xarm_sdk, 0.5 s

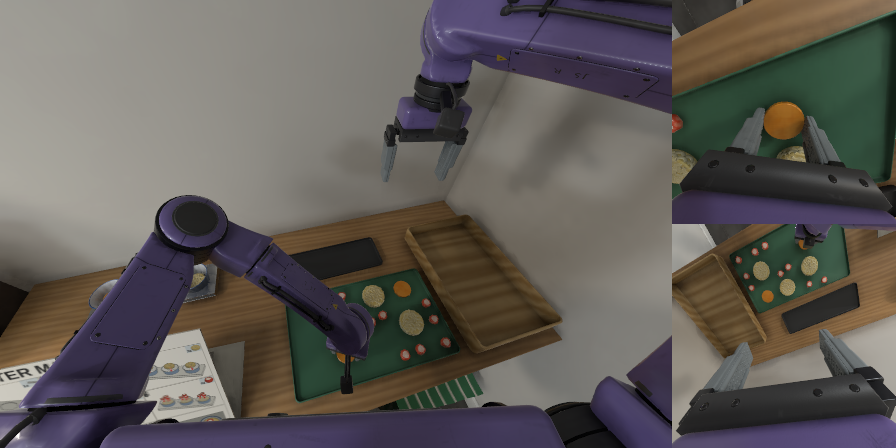R 468 -161 1278, 0 0 -100, 0 100 0, 94. L 262 -37 848, 0 0 -100, 30 95 0, 53. Base. Head -2 49. Camera 128 -3 1530, 65 -3 -76, -4 -100 0
right.set_servo_cartesian([467.5, -160.6, 1277.5, 179.9, 0.0, -179.9])
right.set_gripper_position(850)
left.set_servo_cartesian([262.0, -36.7, 847.9, 179.8, 0.0, 162.5])
left.set_gripper_position(483)
base.move(0.0, 0.0, 0.0)
head.move(-2.2, 49.3)

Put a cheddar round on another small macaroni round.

right.set_servo_cartesian([467.4, -160.2, 1277.8, 180.0, 0.1, -179.9])
left.set_servo_cartesian([305.0, 17.9, 917.3, 179.8, 0.0, 162.5])
left.set_gripper_position(442)
